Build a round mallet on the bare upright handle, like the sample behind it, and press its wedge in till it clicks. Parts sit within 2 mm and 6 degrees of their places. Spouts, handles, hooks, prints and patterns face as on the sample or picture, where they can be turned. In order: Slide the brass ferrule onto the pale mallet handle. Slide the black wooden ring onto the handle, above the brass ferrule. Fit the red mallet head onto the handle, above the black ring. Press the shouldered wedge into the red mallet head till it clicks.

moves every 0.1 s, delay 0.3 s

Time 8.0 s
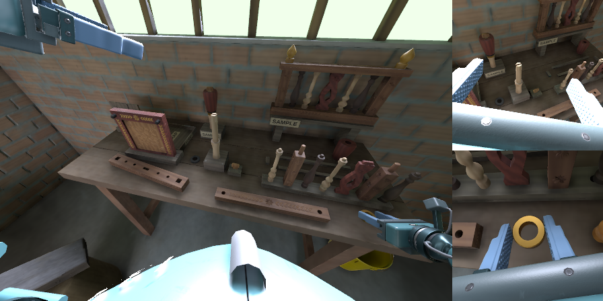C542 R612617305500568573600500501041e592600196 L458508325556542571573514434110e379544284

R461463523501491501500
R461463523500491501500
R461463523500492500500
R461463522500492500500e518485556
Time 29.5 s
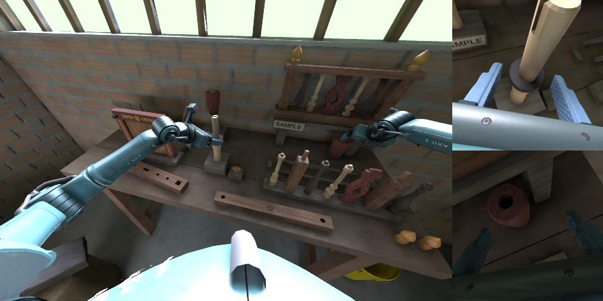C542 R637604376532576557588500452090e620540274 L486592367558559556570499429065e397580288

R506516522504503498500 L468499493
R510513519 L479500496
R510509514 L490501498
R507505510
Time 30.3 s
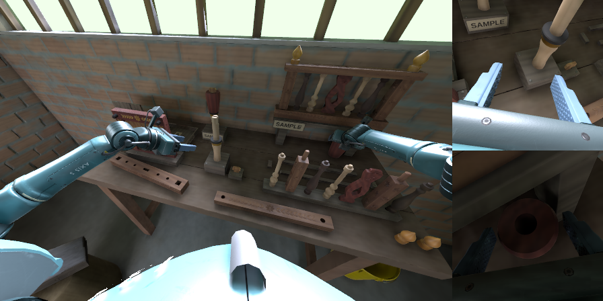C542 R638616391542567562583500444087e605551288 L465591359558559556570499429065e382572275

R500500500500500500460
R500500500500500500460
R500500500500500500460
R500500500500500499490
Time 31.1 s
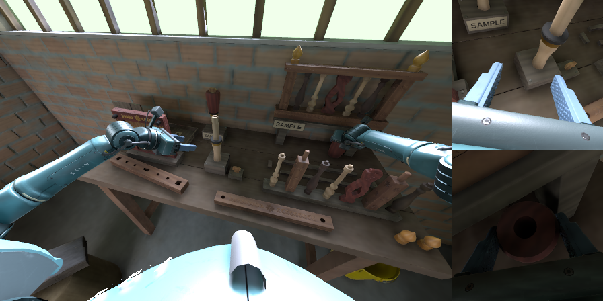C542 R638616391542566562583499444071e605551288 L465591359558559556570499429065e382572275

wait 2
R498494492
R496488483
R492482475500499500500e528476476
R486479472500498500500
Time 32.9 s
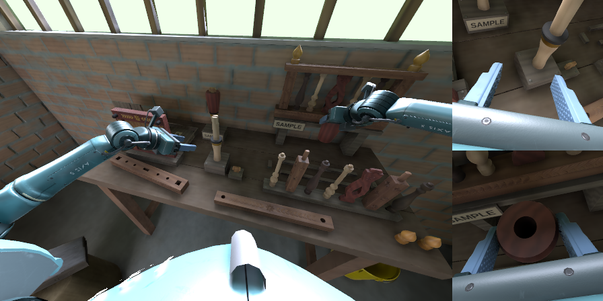C542 R599578378513567573599500483071e621527270 L465591359558559556570499429065e382572275

R446479489500482501500e495490504
R445480489500482501500
R446481489500481500500
R446480489500481500500
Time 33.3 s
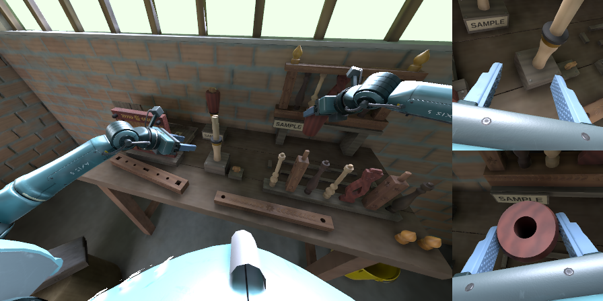C542 R576568374493568573600500509071e620523271 L465591359558559556570499429065e382572275

R447480488500482501500
R446480488500482501500e486490513
R446480488500482500500e483488515
R447479488500482500500
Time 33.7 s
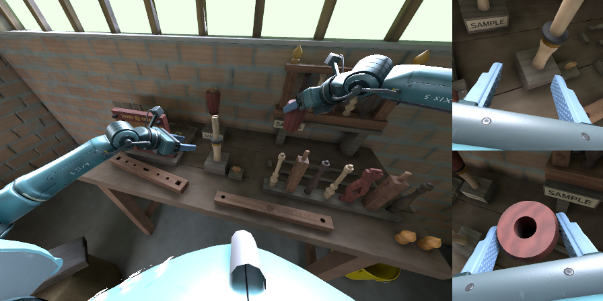C542 R553559370473568568593501536071e616520275 L465591359558559556570499429065e382572275

R450480488500483500500
R455484489500484500500
R467487492500488501500
R479492494500493501500
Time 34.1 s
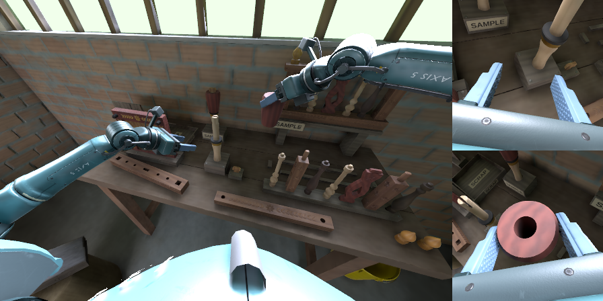C542 R533552365458568560582501557071e610517280 L465591359558559556570499429065e382572275

R490496497
R497498499500499500500
hold
hold
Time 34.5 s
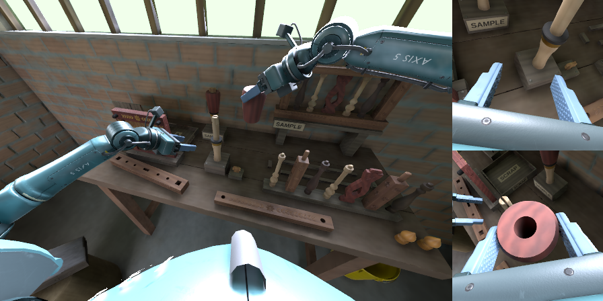C542 R518547361447568551571502571071e604516285 L465591359558559556570499429065e382572275

hold
R492500503
R483500506
R472501510
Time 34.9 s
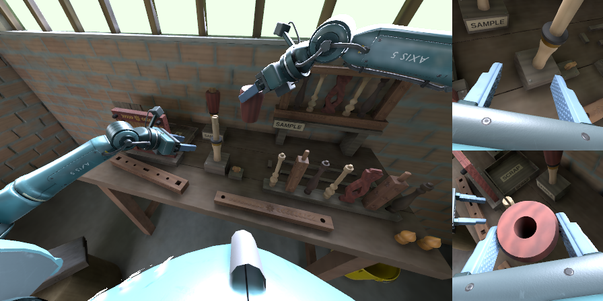C542 R517546361447568551570502571071e604516285 L465591359558559556570499429065e382572275

R465501513501500500500
R461501514e466494518
R462501514e465495516
R465500513e467498514
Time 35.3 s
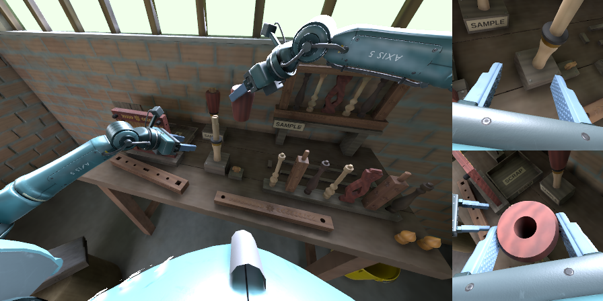C542 R506547365447568551570502571071e595515291 L465591359558559556570499429065e382572275

R470501511e472500511
R480501508501500501500
R489503504
R496504502
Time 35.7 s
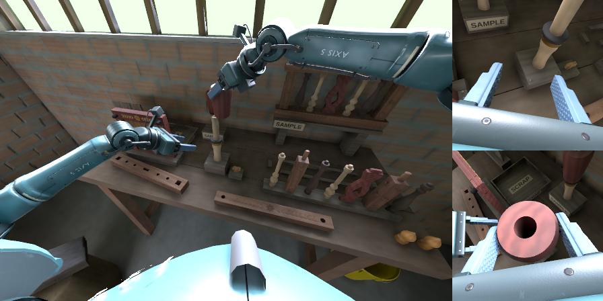C542 R492547370447568551570501571071e584514296 L465591359558559556570499429065e382572275

R498504500
R499504500
R500504499
R500505500
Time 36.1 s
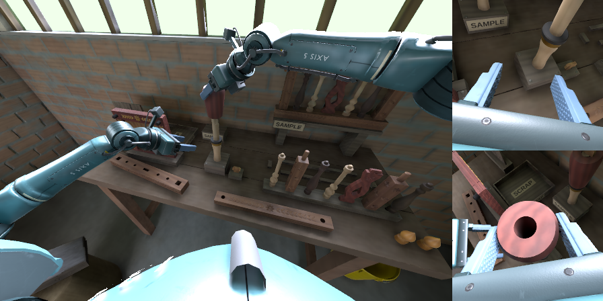C542 R488549372446567551570501571071e578514299 L465591359558559556570499429065e382572275

R500506500
R500506500
hold
hold
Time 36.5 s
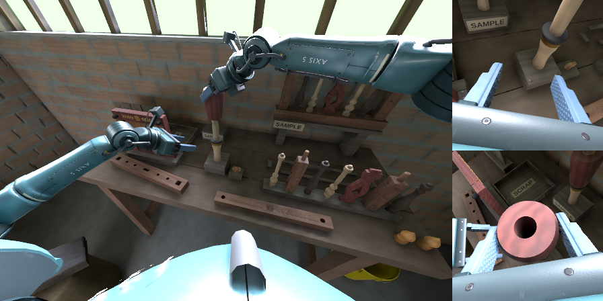C542 R488550372446566552570501571071e578515299 L465591359558559556570499429065e382572275

R499511501498500499500
R498515502497500498500
R497519502
R498522503497500497500
hold
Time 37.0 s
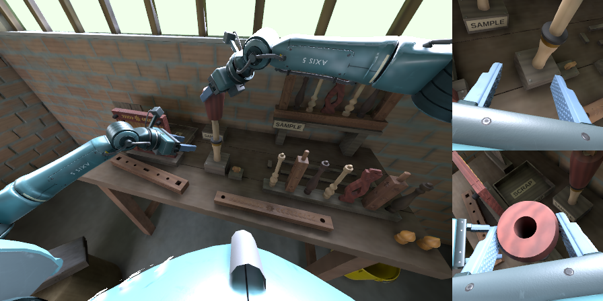C542 R488550373446566552570501571071e578515299 L465591359558559556570499429065e382572275

R500519501
hold
hold
R500521502496500498500
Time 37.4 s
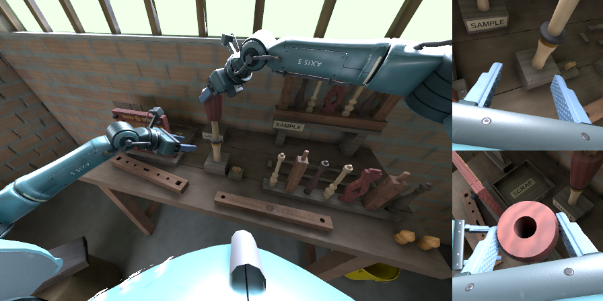C542 R487551373447567552570500571071e576516300 L465591359558559556570499429065e382572275

R499522502496500497500
hold
hold
R500522501
hold
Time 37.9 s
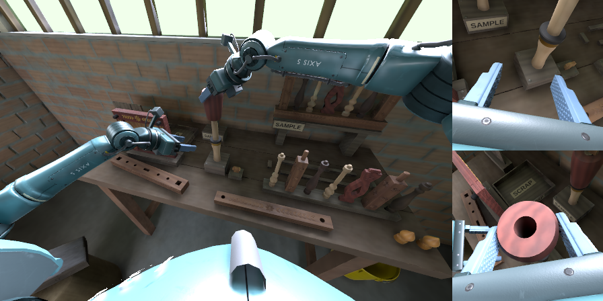C542 R486552374447567552570500571071e576516301 L465591359558559556570499429065e382572275

hold
hold
R500523501
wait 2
R502516500497500498500
R503509498497500499500
R503503498498500500500
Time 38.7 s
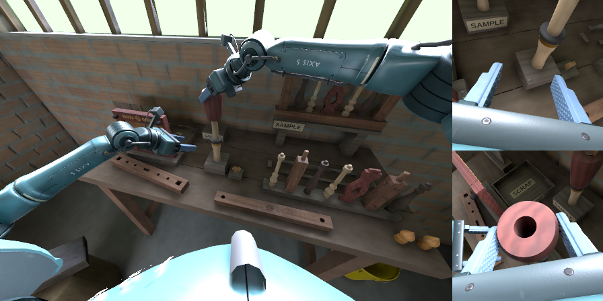C542 R486552374447567552570500571071e576516301 L465591359558559556570499429065e382572275

R502499498499500501500
R501498498
hold
hold
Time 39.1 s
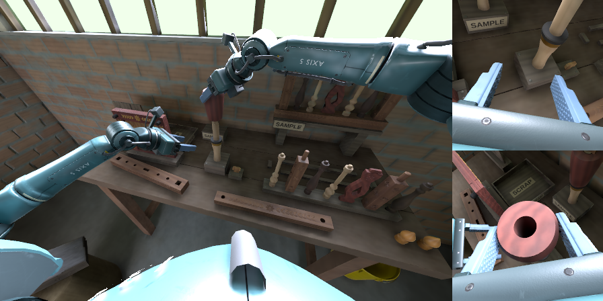C542 R487551372447567552570501571071e578516299 L465591359558559556570499429065e382572275

R500499499501500501500 L507507502502501498487
R500499499501500502500 L515515504504501496500
R500499500501500502500 L524525507507502493500
L529531509509502491500
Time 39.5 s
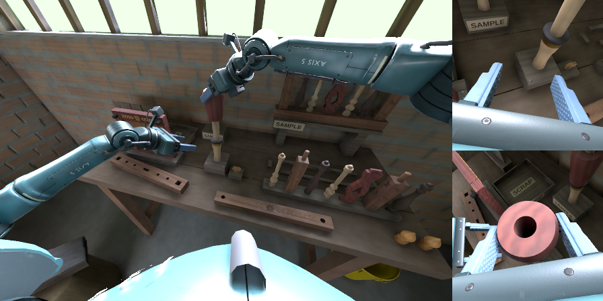C542 R488551372447567552570501571071e578515299 L465591359558559556570499429065e382573275

L531534510510502490500
L531531511509502491500
R500499500501500502500 L526524511507501494500
L521517512504501496500
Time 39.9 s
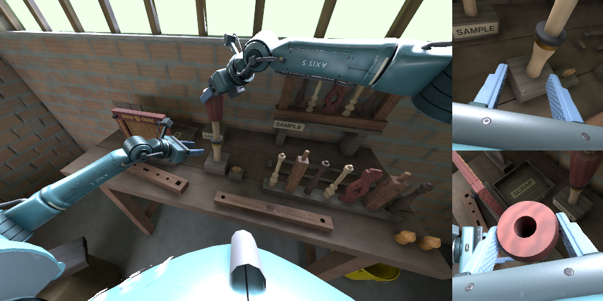C542 R488551372446566552570501571071e578516299 L474600362564548559568499427052e387581274

L519512513
L518508515501500499500
L515506513
L511505510
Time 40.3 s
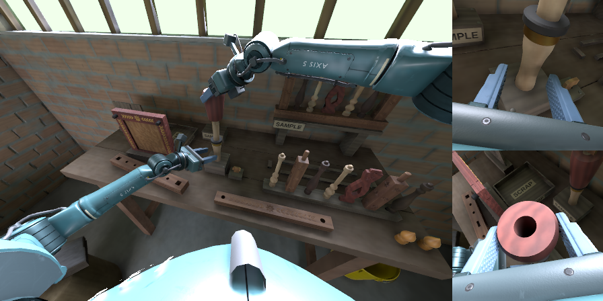C542 R488551372445565553570501571071e579516299 L486611367570535562566500425052e397590276

L506503506
L502501502
hold
L499499499500500500460
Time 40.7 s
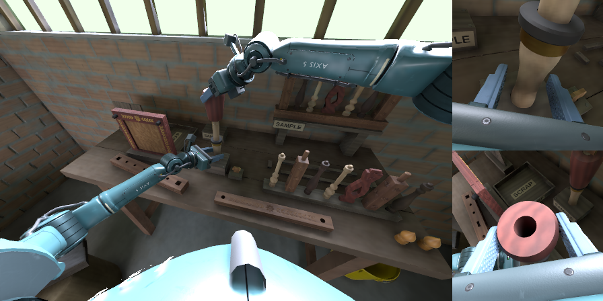C542 R488551372445565553570501571071e579516299 L493614372571534562566500425052e405592281

L499500500500500500460
L500500500500500500460
L500500500500500500462
hold
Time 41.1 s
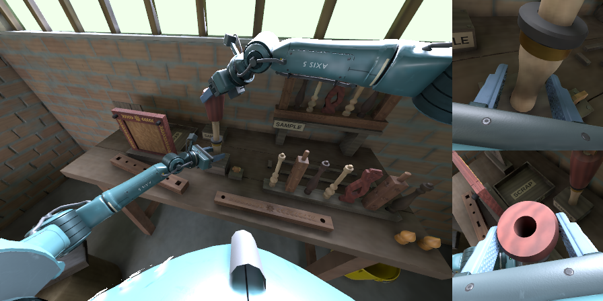C542 R488551372445565553570501571071e579516299 L493614373571534562566500425047e405592281

hold
hold
hold
R499503499499492500500
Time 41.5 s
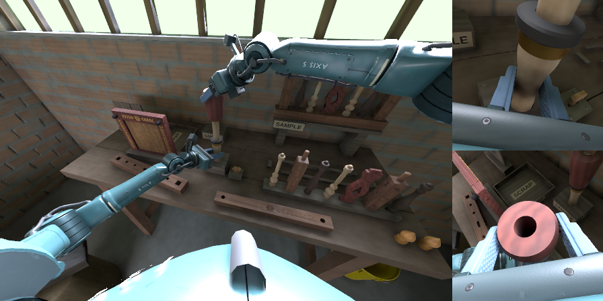C542 R488551372445565553570501571071e579516299 L493614372571534562566500425029e405592281

R499506498499484499500
R499509498499480499500
R499512498498479498500
R499515498498479497500
R499517498498481497500
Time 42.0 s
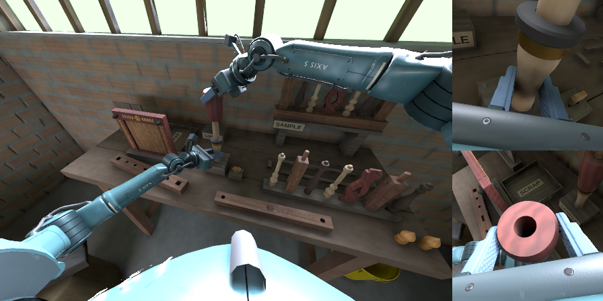C542 R487552372437565543557501582071e579522301 L493614373570534563567499426029e405593281

R500518499498495497500
R500518500498510497500
R501518501497518497500
R501518502496520497500
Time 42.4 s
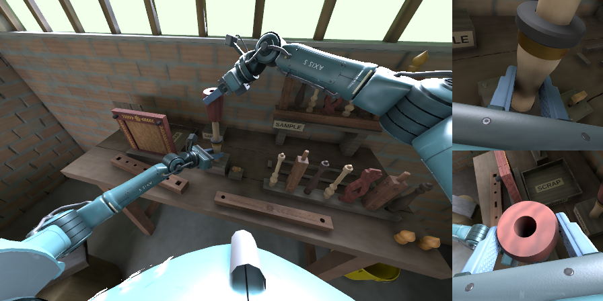C542 R487552372429565529539501592071e577528303 L493614373571534562566499425029e405593282

R501517502496520497500
R502517501497520497500
R502516501497521498500
R502516501497521498500e484476496
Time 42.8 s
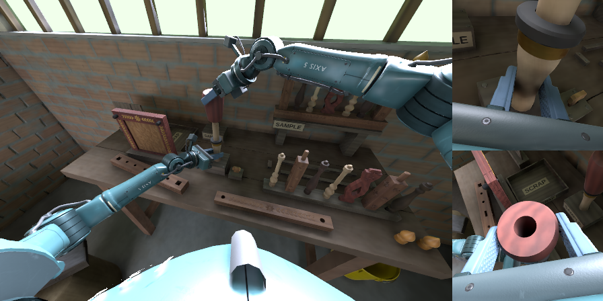C542 R487553372440565546562501579071e579520301 L493614373571534562566499425029e405592282

R502516501496521498500
R502516501496521498500
R502516501497521498500
R502515501497518499500
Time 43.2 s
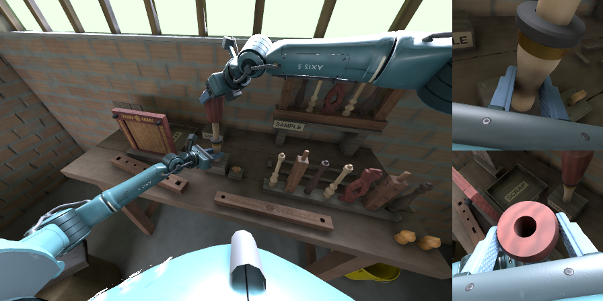C542 R488553373456565561582501558071e575509298 L493614373571533562566499425029e405592282

R501515500497505499500 L499500501500499501500
R500515499497491499500
R499515499497482499500
R498515498497479498500
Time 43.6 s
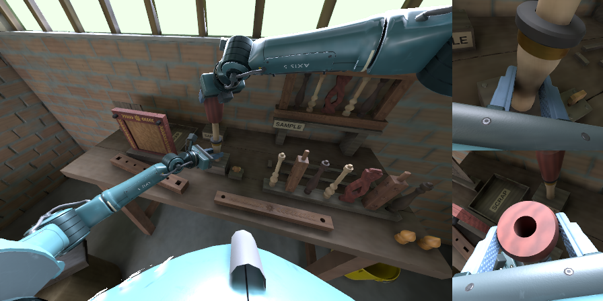C542 R488553373469566569592501540071e569505297 L493614373571533562566499425029e405592282

R498515498497479498500
R499514498498481498500
R500514499498488498500
hold
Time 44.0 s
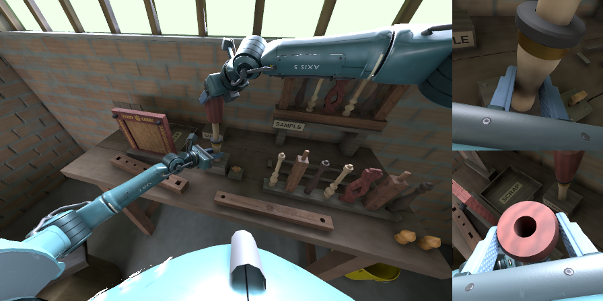C542 R488554373452566558578501563071e576512299 L493614373570534563567499426029e405593281

R500513499497498498500
hold
hold
R499514498498491498500
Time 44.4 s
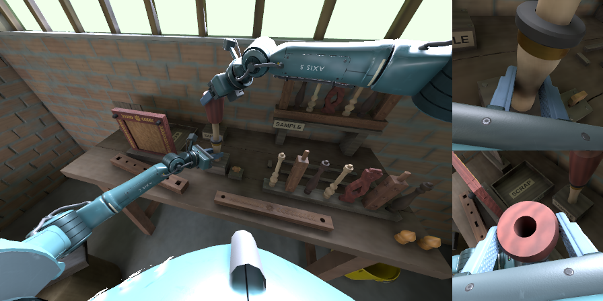C542 R487554373446566553571501570071e578515299 L493614373570534563567499426029e405593282

R499515498498483498500
R500516498498479498500
R499517498498479498500
R499517498498479497500
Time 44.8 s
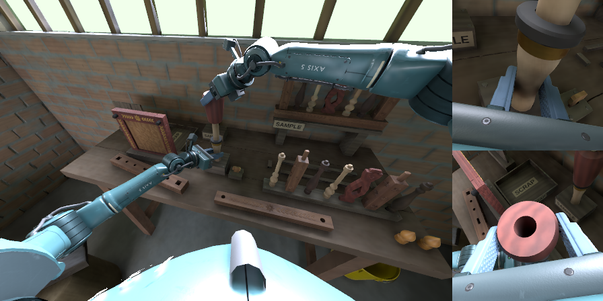C542 R487554373440565547563501578071e579519300 L493614373570534563567499426029e405593282

R499518498498482497500
R500518499498495497500
R500518500498509497500
R501519501497518497500
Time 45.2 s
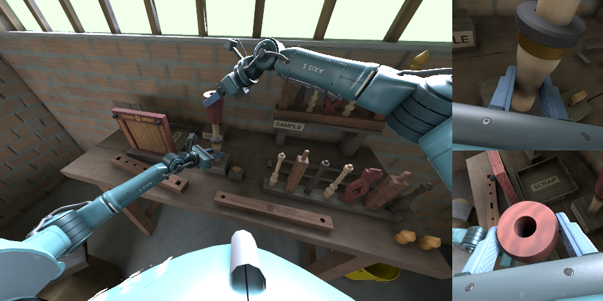C542 R487554372430565529539501592071e578528303 L493614373570534563567499426029e405593282

R501519501497520497500
R501519501497520497500
R502519502496521498500
R502519502496521498500
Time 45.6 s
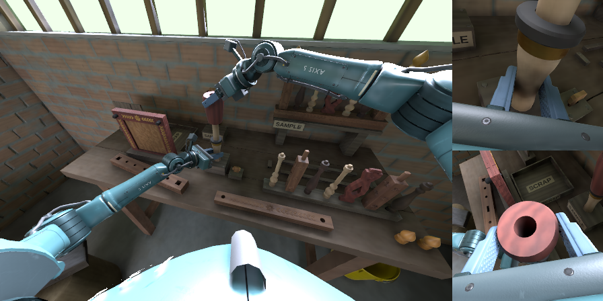C542 R487555372435565540553501585071e579525302 L493614373571534562566499425029e405592282

R502520501497521498500e482476497
R502520501497521498500
R502520501496521498500
R502520501496521498500
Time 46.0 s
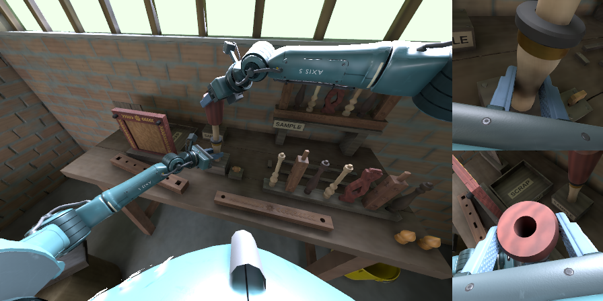C542 R487555373449565557575501566071e578515299 L493614373571534562566499425029e405592282

R502520500496518498500
R501520500496505499500
R500520500496490499500
R499520499496482499500
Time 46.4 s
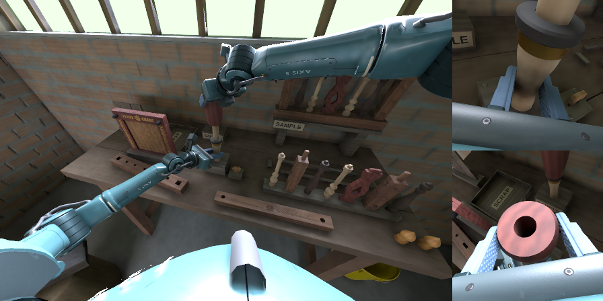C542 R488556373468565569591500542071e570506298 L493614373571533562566499425029e405592282

R499520498497480498500
R498520498497479498500
R499520498497481498500
R500519499497488498500
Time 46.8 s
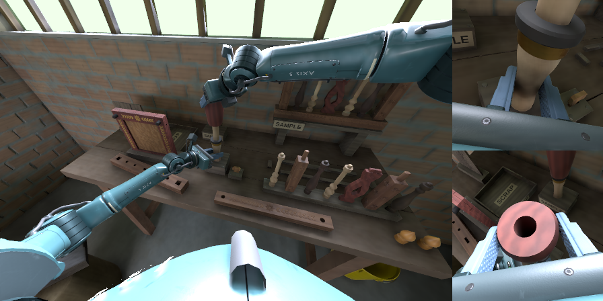C542 R488557373458565564584501554071e572508298 L493614373570534563567499425029e405593282

R500519499
R499518499497498497500
hold
R500518499
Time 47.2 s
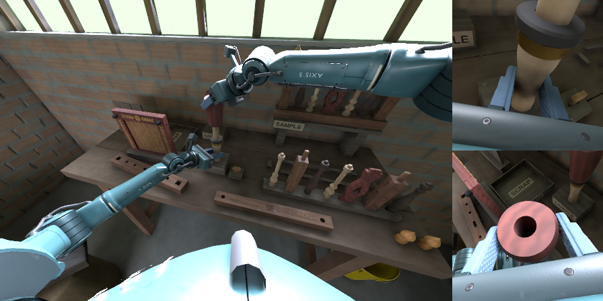C542 R488557373446564554571501570071e578515299 L493614373570534563567499426029e405593282

R500518499497498497500
R500519498497491497500
R499519498497484497500
R499520498497480497500
R499520498497479497500
